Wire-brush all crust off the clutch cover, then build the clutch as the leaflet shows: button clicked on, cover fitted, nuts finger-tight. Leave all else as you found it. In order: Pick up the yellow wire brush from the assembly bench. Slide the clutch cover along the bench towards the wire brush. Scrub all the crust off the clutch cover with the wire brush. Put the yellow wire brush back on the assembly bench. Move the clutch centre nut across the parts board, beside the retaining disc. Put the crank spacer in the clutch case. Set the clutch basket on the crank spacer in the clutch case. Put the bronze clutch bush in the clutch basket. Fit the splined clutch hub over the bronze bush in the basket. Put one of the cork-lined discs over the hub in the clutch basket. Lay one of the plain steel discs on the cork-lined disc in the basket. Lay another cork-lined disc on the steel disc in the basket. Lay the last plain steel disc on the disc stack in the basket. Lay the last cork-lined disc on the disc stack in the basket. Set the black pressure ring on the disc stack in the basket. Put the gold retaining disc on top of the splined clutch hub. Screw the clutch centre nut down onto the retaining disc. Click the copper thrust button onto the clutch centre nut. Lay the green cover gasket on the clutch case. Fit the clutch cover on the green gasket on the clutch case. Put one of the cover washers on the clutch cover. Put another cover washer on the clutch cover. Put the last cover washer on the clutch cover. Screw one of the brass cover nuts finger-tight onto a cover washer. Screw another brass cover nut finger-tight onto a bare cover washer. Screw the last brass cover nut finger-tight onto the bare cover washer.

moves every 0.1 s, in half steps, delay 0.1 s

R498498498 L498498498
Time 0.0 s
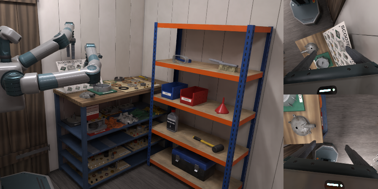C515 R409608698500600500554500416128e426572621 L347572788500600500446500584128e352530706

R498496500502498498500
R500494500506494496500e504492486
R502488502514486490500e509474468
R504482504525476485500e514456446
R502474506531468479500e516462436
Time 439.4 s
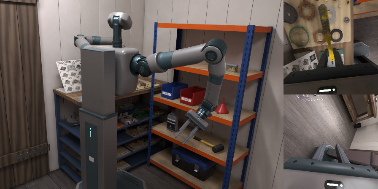C515 R560648558437571469423440522042e591522547 L448601821501600500569500428022e371534782

B541496491
B547496490
B552495489
B556494488
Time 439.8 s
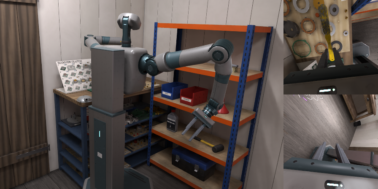C515 R572648569435571471424440524042e601523556 L467602835500600500567500426022e388534796

B559494487
B562494487
B563494487
B562493487
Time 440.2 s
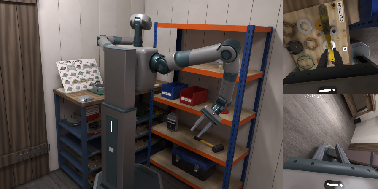C515 R588648583434571473425440527042e616523569 L493602853500600500564500423022e412534817

B559494487
B556494488
B552495488
B547495490
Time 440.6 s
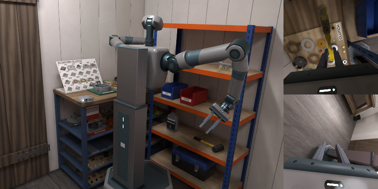C515 R604648596433570476426440530042e632522581 L520602869500600500561500421022e437534837

B540496491
B533497493
B525498494
B517498497
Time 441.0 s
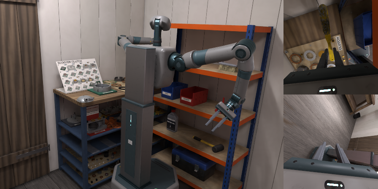C515 R615648604433570478427440532042e643522589 L538602880500600500559500419022e455534851

B508499498
hold
hold
hold
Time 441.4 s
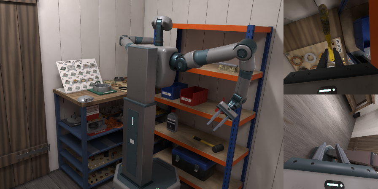C515 R616648605433571478427440532042e646522591 L541601881500600500559500419022e460534854

hold
hold
hold
hold
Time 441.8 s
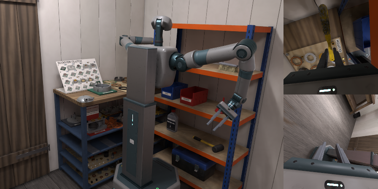C515 R616648606433570478427440532042e646522591 L541602882500600500559500419022e460534854

hold
B502500500
B511500500
B522499499
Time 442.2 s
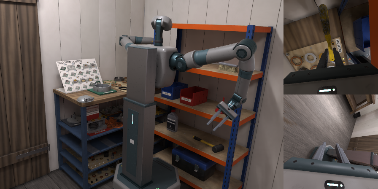C515 R616648606433571478427440532042e646522592 L541601882500600500559500419022e460534854

B527499499
B521499499
hold
hold
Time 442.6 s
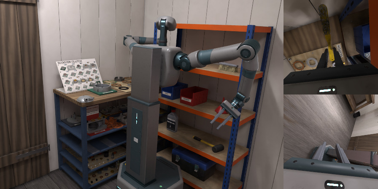C515 R625648613432570478427440533042e653523597 L550603889499600499558500419022e468534861

hold
hold
hold
hold
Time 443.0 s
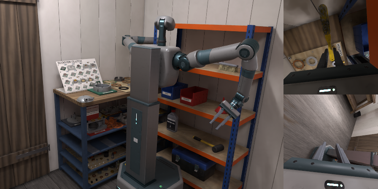C515 R623648611433571478427440532042e653522597 L548601887500600500558500419022e467534860

hold
hold
hold
hold
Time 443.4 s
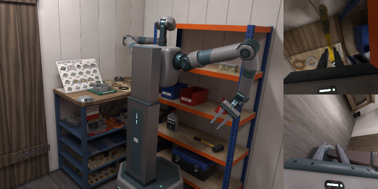C515 R623648612433571478427440532042e653522598 L549602888500600500558500419022e468534861

hold
hold
L492500510502508500500
L479500525504520502500
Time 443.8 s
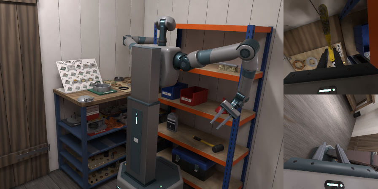C515 R623648612433570478427440532042e653522597 L549602888500600500558500419022e468534861

L462504551506540504500
L450508574510558506500
L439510592512570508500
L435510600512576510500e488510498
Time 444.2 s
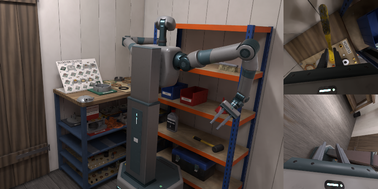C515 R623648612433571478427440532042e653522597 L542603898498600504534505406022e466536860

L431512602512580514500e492504498
L431512602511580516500
L431510602511580516500
L433510604509580518500
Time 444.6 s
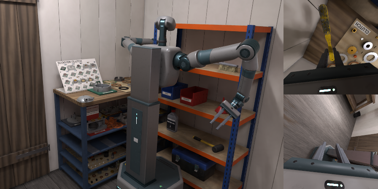C515 R623648612433571478427440532042e653522597 L530605917493599512484511402022e464538860

L433510604509580520500
L433510604509580522500
L433510602507578524500
L435514600507576524500e520504509
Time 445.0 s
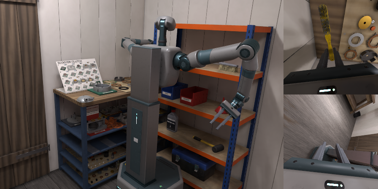C515 R623648612433571478427440532042e653522597 L517608936489597521437510423022e465540860

L445532592505566522500e528510511
L455556581505552518500e532516513
L468584569504534512500
L478604559504518506500
